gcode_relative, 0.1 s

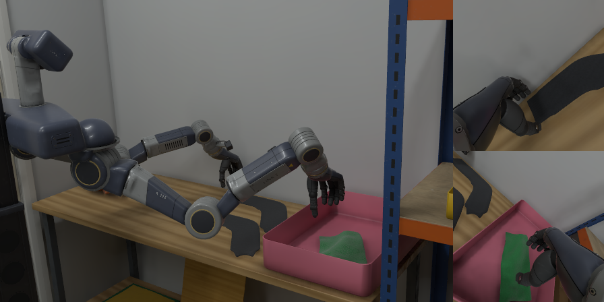R 535 -560 970, 5 0 -100, 96 26 5, 64, tips 15 7 125, 21 86 126, 4 86 126, -13 87 121, -28 89 109. L 725 -10 868, 0 0 -100, -100 -2 0, 64, tips 15 -7 125, 21 -86 125, 4 -86 126, -13 -86 122, -28 -89 109. Base. Camera -558 -1392 1522, 65 71 -28, 73 -69 -5

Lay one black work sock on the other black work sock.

T1 G91 G1 X2.6 Y22.7 Z-0.2 A0.1 B-0.2 C0.7 S64.2
